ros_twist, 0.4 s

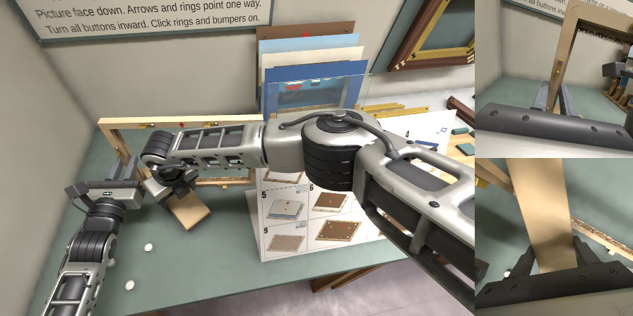R 390 187 37, 13 11 -99, 75 -67 2, 72. L 427 306 124, 99 11 1, 11 -99 0, 21. Base. Head 5 50. Camera 116 7 533, 64 6 -76, 9 -100 0

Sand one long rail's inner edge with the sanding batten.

right_twist: {linear: {x: -0.016, y: -0.066, z: -0.002}, angular: {x: 0.04, y: 0.00, z: -0.98}}
right_gripper: {position: 0.061}
left_twist: {linear: {x: 0.000, y: 0.000, z: 0.000}, angular: {x: 0.00, y: 0.00, z: 0.00}}
left_gripper: {position: 0.000}
cmd_vel: {linear: {x: 0.000, y: 0.000}, angular: {z: 0.000}}
head: {pan: 0.00, tilt: 0.00}
